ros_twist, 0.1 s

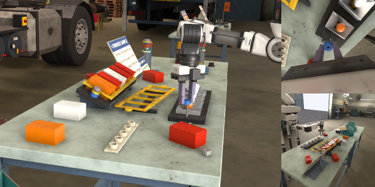R 570 310 82, 0 1 -100, -71 -70 -1, 29. Base. Camera 464 1582 427, 20 -95 -25, -98 -21 4

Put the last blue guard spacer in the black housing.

twist: {linear: {x: -0.012, y: -0.006, z: 0.006}, angular: {x: 0.00, y: 0.00, z: 0.00}}
gripper: {position: 0.025}
cmd_vel: {linear: {x: 0.000, y: 0.000}, angular: {z: 0.00}}
